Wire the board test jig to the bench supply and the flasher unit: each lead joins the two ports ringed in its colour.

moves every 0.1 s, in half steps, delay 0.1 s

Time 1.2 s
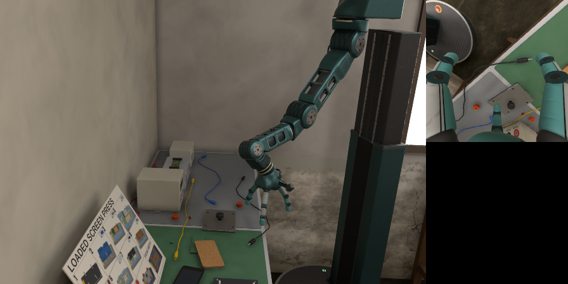C519 R553678567500600500403500475148t500416653i573542653m427542653e584600603

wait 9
R498498500
R491494493496496504500t500506500i495497500m505497500
R481488486491492507500t500512500i490494500m510494500
R468478477487488511500t500511500i490494500m510494500
R455468467482482514500t500508500i491495500m509495500
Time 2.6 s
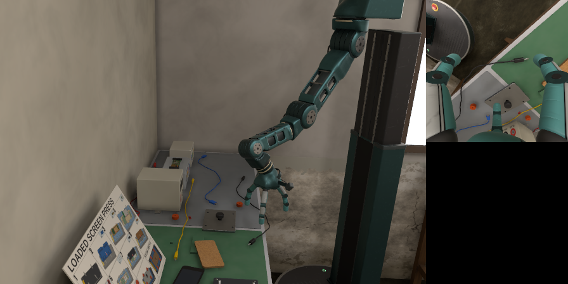C519 R551677565498600497404497472138t500423653i567539653m433539653e584600603

R449464467480478518500t500506500i491495500m509495500
R449464473480476520500t500505500i491495500m509495500
R453468485480474520500t500506500i491495500m509495500
R458476498482474520500t500507500i491495500m509495500
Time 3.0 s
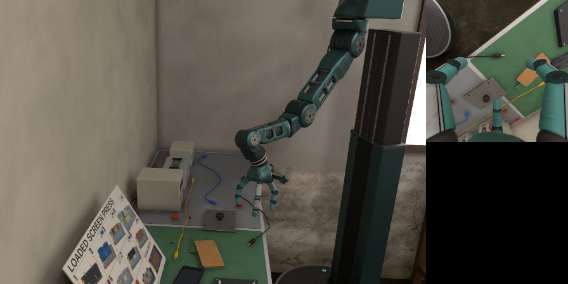C519 R541670558487597482411481460113t500433653i555532653m445532653e583599603

R466492523484472518500t500508500i490494500m510494500
R473506544486470517500t500508500i490494500m510494500
R488522561488468517500t500508500i490494498m510494498
R497532568490466515500t500508499i490494492m510494492
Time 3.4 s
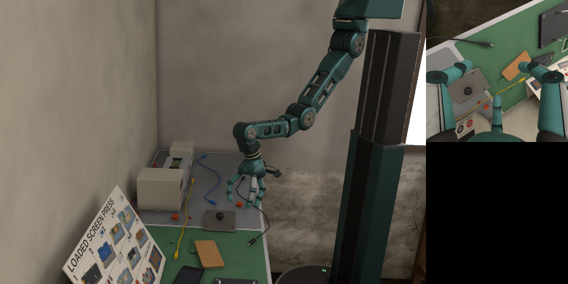C519 R533667562480592466424464446089t500442653i544525653m456525653e585604610

R507534565490466515500t500508500i490494488m510494488
R510530555490468517500t500510498i490494487m510494487
R513526546490470517500t500512492i490494491m510494491
R512520535490472515500t500512489i491495496m509495496
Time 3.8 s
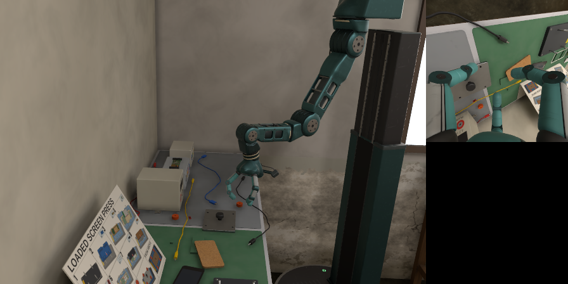C519 R534674575479586454445451433061t500453652i530517641m470517641e593613622

R510514523493478511500t500512487i492495499m508495499
R507510515495486508500t500511491i495497499m505497499
Rt500508495i495497499m505497499
R502502502t500506499i496498500m504498500
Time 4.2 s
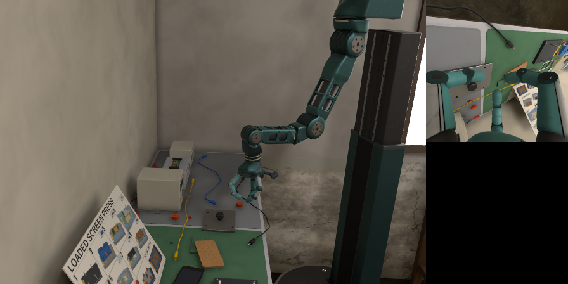C519 R536677581480582446461443428034t500470638i520512637m480511637e600617627

Rt500505500
Rt500504500
Rt500506500
R502500498t500501500i498499499m502499499
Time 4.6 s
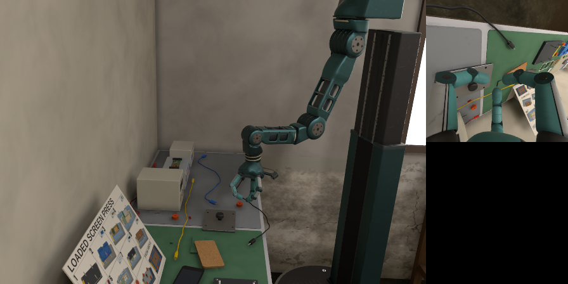C519 R536677581480582446461443428024t500477636i516509637m484509637e600618628

R504500496500498500500t500504498i493496496m507496496 B501500498
R506500497t500501499i499499499m501499499 B502500495
R508500497t500502501i502501501m498501501 B503500492
R511500495500498500500t500501501 B504500490
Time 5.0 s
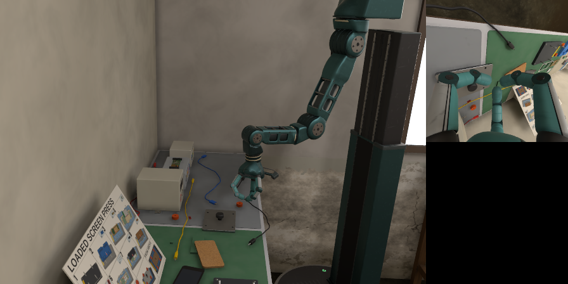C519 R536677581480582446462443428015t500481635i512507635m488507635e600618628

R517500493 B506500487
R521500490500496500500 B507500485
R525500486500494500500 B508500483
R527500482500494500500 B508500482
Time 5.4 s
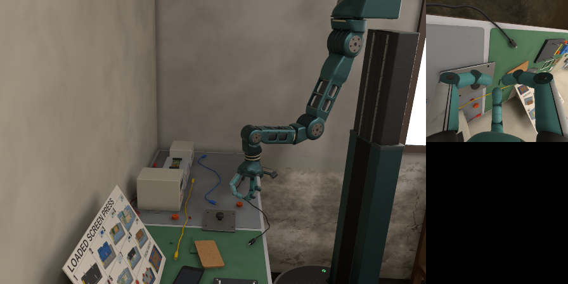C519 R535677583479582446460443428020t500482636i516509636m484509636e600619629

R531502479500494500500 B509500480
R533500475500494500500 B509500478
R536500475500492500500 B510500477
R538500472500492500500 B510500477
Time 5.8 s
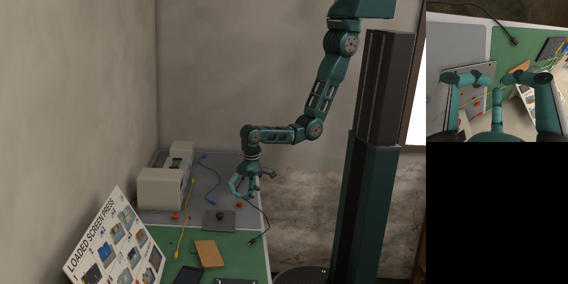C519 R534677584478582447460443429020t500482636i516509636m484509636e599620631

R540500469498492500500 B510500477
R539498469498490500500 B510500476
R541500470500490498500 B511500476
R538500469500490498500 B511500476
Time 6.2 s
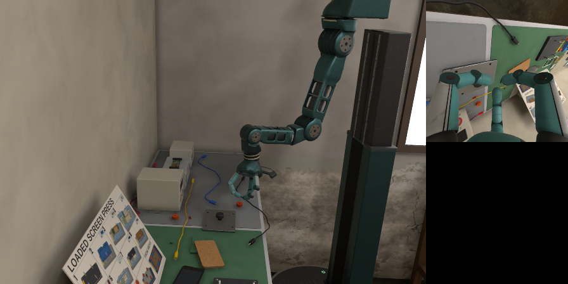C519 R534677585478582447459442429020t500482636i516509636m484509636e598621633

R537500469500490500500 B510500477
R539500468500492500500 B509500479
R539500469500492500500 B508500481
R534500471500490500500 B508500482
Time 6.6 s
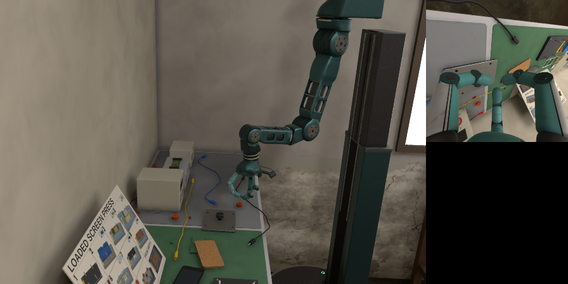C519 R534677584478582447459443429020t500482636i516509636m484509636e597622635

R530500473500492500500 B507500483
R527500477498492500500 B507500485
R525500479498492500500 B506500488
R521500480500494500500 B504500491
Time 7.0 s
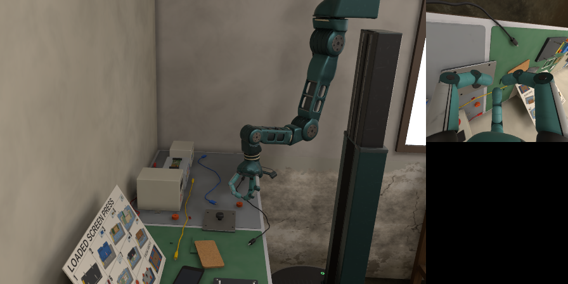C519 R534677584478582447460443429020t500482636i516509636m484509636e596622636

R517500482500496498500 B503500493
R514498487500496500500 B502500495
R508498490
R505500493500498500500
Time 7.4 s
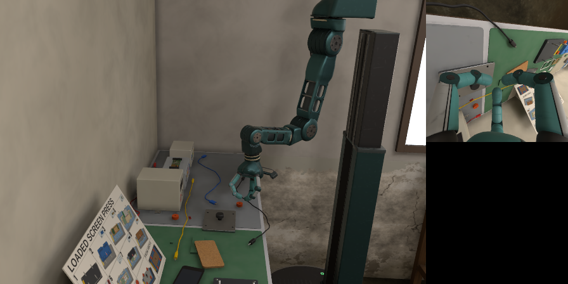C519 R535677582479582446461443428020t500482636i516509636m484509636e595622637

R505500495 B502500501
R509500496 B503500501
R510500498 B505500501
R510500500 B506500500
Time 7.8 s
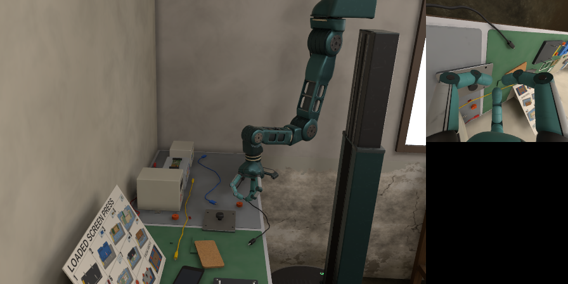C519 R536677581480582446461443428020t500482636i516509636m484509636e595623637

R514500499 B507500500
R516502499 B508500500
R518500498 B510500500
R520500500 B511500500
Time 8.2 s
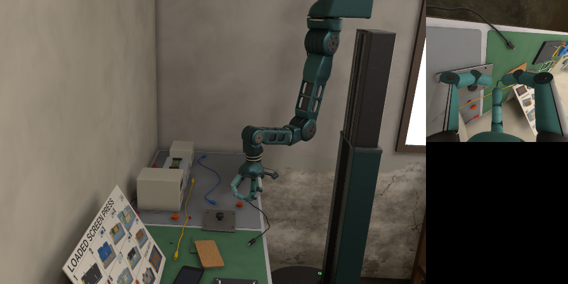C519 R536677581480582446461443428020t500482636i516509636m484509636e594623638

R522500499 B512500500
R524500499 B513500500
R528500498 B514500500
R530500498 B514500500
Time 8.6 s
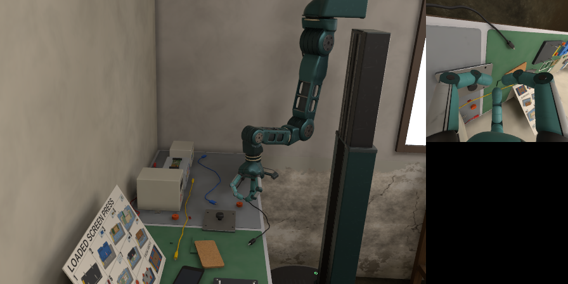C519 R536677581480582446462443428020t500482636i516509636m484509636e593624640

R530500498 B515500500
R530500498 B516500500
R531500500 B516500500
R533500499 B516500500
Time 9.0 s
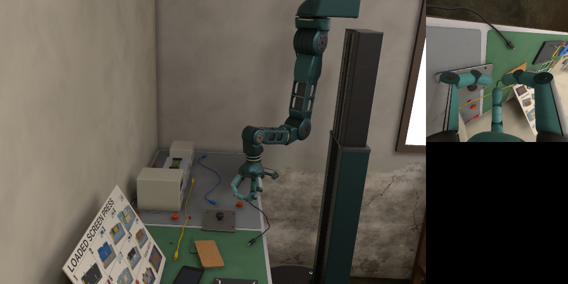C519 R536677581480582446462443428020t500482636i516509636m484509636e590624643

R535502499 B517500500
R534500497 B517500500
R534500497 B517500500
R532500497 B517500500
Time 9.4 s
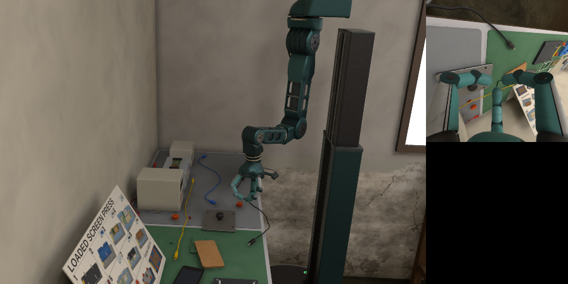C519 R536677581480582446462443428020t500482636i516509636m484509636e587624646

R533500499 B517500500
R533500499 B517500500
R532500497 B516500500
R532500497 B516500500
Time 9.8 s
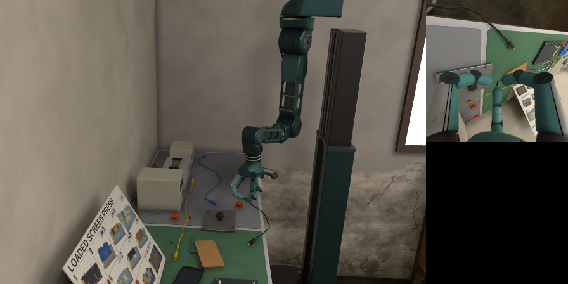C519 R536677581480582446462443428020t500482636i516509636m484509636e582624650

R530500498 B515500500
R528500498 B515500500
R526500499 B514500500
R524500499 B513500500
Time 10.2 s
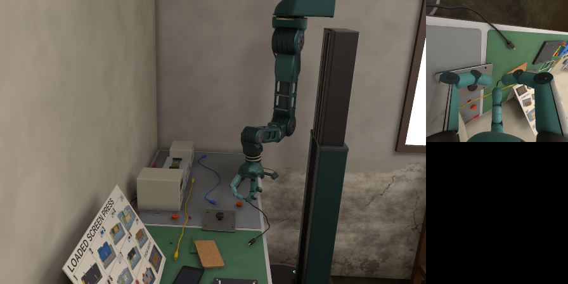C519 R536677581480582446461443428020t500482636i516509636m484509636e577624654

R522500499 B511500500
R522500499 B510500500
R520500498 B510500500
R516500499 B509500500
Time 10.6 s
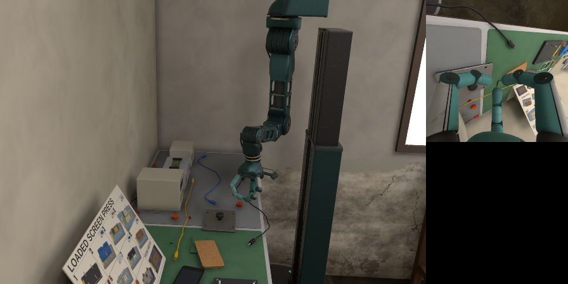C519 R536677581480582446461443428020t500482636i516509636m484509636e573624656

R514500499 B507500500
R512500499 B505500500
R510498500 B504500501
R508498500 B503500501
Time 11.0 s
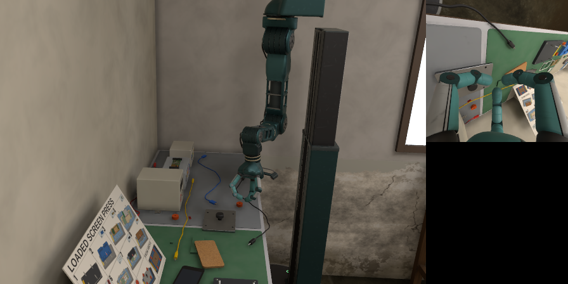C519 R535677581480582446461443428020t500482636i516509636m484509636e570624658

B502500500
hold
hold
hold
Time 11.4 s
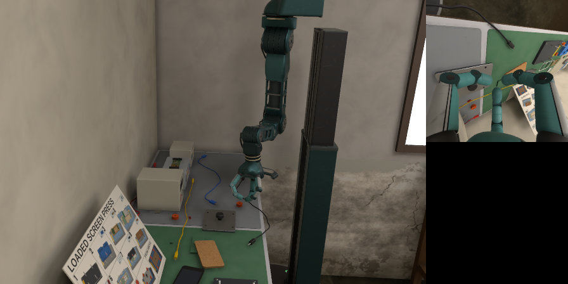C519 R536677581480582446462443428020t500482636i516509636m484509636e569624658

hold
R487498507500498502500
R471498516500496502500
R451496531502494502500
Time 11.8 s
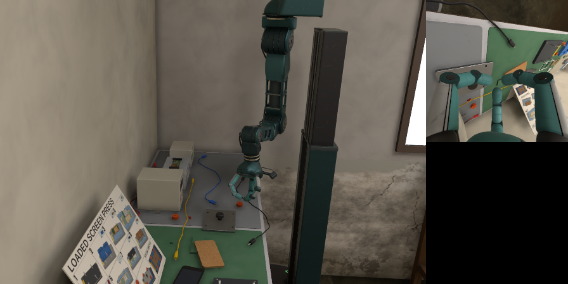C519 R534677582480582446463442427020t500482636i516509636m484509636e570624658

R436496544505490503500
R428500558507488503500
R429506570511488502500
R433512578512488498500
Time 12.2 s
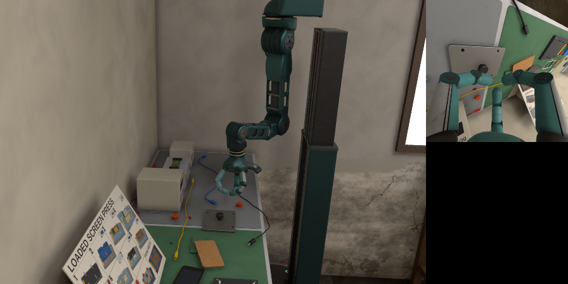C519 R520677592483583447469445423020t500482636i516509636m484509636e571624656

R439518580513486493500
R446528583516486488500
R451538580517486484500
R460544574516486478500
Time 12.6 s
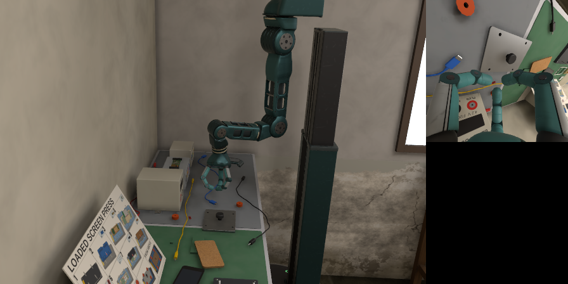C519 R508681610494589454474454415020t500482636i516509636m484509636e568624650

R467548568513486473500
R476544558510488469500
R484538548509490467500
R490528541508492468500
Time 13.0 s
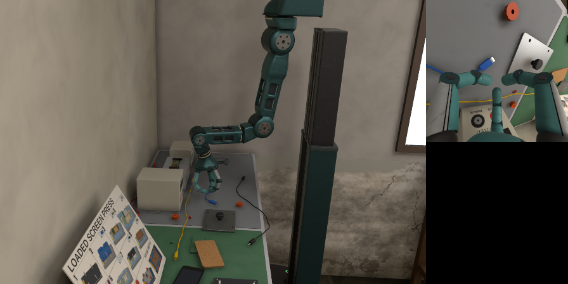C519 R503691624518590461475466409020t500482636i516509636m484509636e554623646

R497520535504492471500
R499510525502494479500
R501504514501496487500
R501502506501500494500
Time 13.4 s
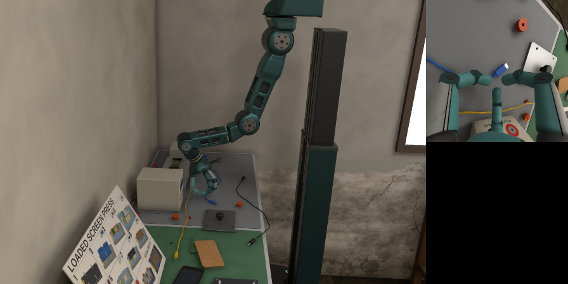C519 R502695630537586464473473407020t500482636i516509636m484509636e539620645

R500502502
R500500500500500500500
R500500500
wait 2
R503506495
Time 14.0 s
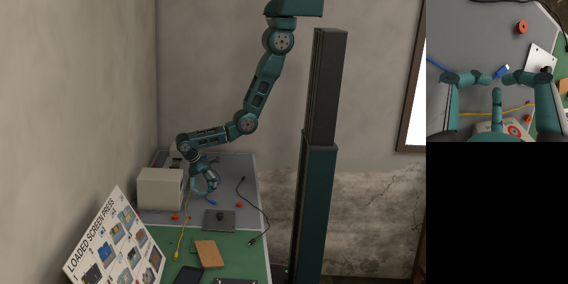C519 R502695631538585465473474407020t500482636i516509636m484509636e537620645

R506514489502498500500
R506524482
R506526482500498500500
R505522487
